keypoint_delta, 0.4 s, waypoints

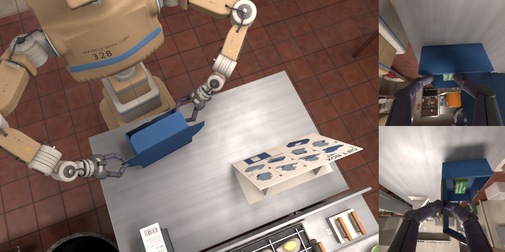R -234 1076 205, 66 71 24, -34 0 94, 0, tips 0 -7 145, 0 7 146. L -23 1167 442, -62 70 -36, 49 -1 -87, 40, tips 0 31 146, 0 -26 145. Base. Camera 2081, 1 95 32, 100 -1 0

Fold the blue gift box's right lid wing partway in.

R493500541504500477509500478t500514492i500478488 L499507501503504498496502511t500501501i500494501 B500500500
